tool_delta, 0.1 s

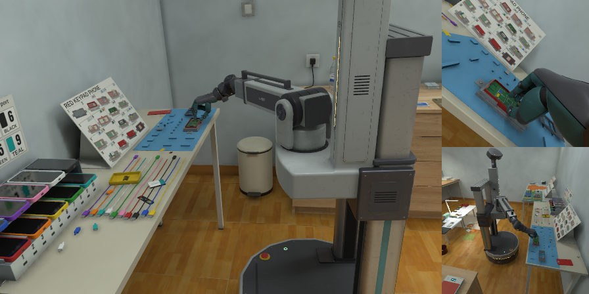R -148 577 1679, -33 94 5, -94 -34 6, 14, tips 15 33 122, 24 62 123, 7 62 123, -9 31 78, -18 32 70. Base. Camera 1405, -3 40 91, 100 7 0

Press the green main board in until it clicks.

R491507503514500504494t500503499i499499500m500498500r500499498l501500500 B500500500
